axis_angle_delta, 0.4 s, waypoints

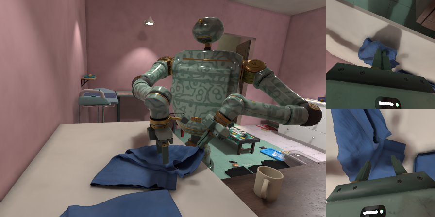R 533 -34 926, -16 7 -98, 74 67 -8, 57. L 383 75 934, 15 -49 -86, 72 65 -25, 3. Base. Camera 1052 169 1227, -90 -37 -22, -39 92 7

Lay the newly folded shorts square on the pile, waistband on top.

right position: -4.0 2.0 1.4; rotation: 0.12 0.99 -0.08 5.5; gripper: 6.8
left position: 0.0 0.0 0.0; gripper: 0.6
base: 0.0 0.0 0.0
